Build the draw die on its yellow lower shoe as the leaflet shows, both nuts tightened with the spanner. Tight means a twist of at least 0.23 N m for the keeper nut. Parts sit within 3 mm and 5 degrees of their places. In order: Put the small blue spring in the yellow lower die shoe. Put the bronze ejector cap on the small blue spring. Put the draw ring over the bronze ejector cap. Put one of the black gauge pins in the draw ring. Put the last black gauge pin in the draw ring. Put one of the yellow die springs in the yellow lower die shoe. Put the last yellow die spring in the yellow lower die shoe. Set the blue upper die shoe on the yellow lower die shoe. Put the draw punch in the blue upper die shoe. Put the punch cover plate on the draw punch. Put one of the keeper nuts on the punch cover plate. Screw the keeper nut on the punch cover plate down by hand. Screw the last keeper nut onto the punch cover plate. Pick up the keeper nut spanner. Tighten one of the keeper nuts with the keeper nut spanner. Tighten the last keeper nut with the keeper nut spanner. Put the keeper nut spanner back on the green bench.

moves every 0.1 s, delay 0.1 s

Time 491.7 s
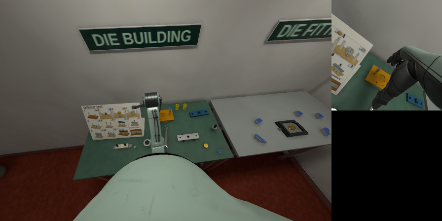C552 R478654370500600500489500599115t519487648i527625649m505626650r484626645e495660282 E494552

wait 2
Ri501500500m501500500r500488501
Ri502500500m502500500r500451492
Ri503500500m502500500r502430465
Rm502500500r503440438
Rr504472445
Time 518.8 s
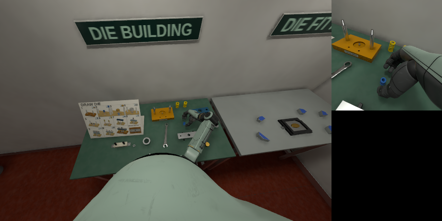C552 R544699375468595496486500599050t520520649i530591650m508588650r487548580e524659277 E494552

R495501499502500483500t500508500i500495500m500496500
R495502500502500483500t500503500i500496500
R496503500501500485500t500499500m500499500
R497503500501500488500t500503499i500496499m500498499r500500499
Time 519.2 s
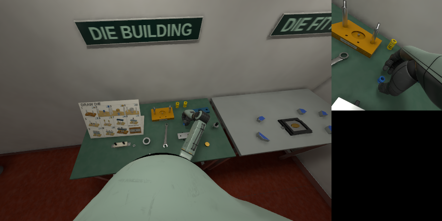C552 R543700375493600498486501599039t520526649i530584650m508584650r487548580e517662273 E494552

R498503500501499492500t500501500i501500500m501500500r499500500
Rt500503500i500499500m500499500
Rt500501500i500501500m500501500
hold
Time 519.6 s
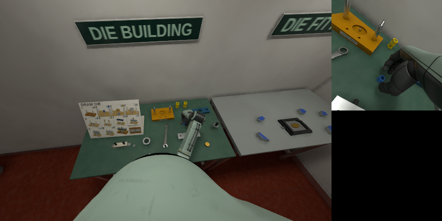C552 R543701375500600499485501599036t520529648i531583650m508584649r486548580e515663271 E494552

Ri500501500m500501500
R500503500
R500508500
R500513499
R500514499
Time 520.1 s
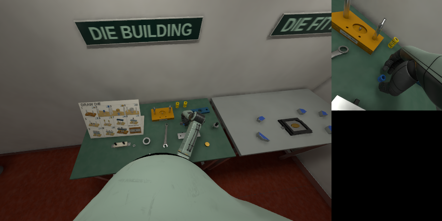C552 R543704375500600499485501599036t520529648i531584650m508585649r486548580e515663271 E494552

R500510500
R500505500
hold
hold
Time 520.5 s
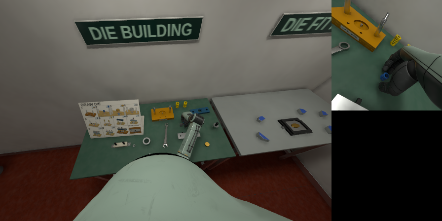C552 R543707375500600499485501599036t520529648i531584650m508585649r486548580e515663270 E494552

Rt499503500i500497500m500497500
Rt499504500i500495500m500496500
Rt500504500i500495500m500496500
Rt500504500i500495500m500496500
Rt500503500i500495500m500496500
Rt500503500i500495500m500496500
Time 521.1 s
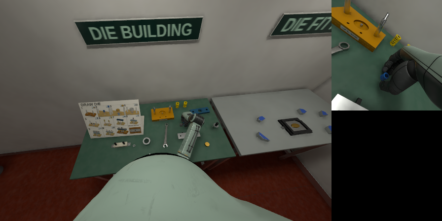C552 R543707375500600499485501599025t519534648i531578650m508579649r486548580e515663270 E494552

Rt500503500i500495500m500496500
Rt500503500i500495500m500496500
Rt500504500i500495500m500496500
Rt500504500i500494500m500496500
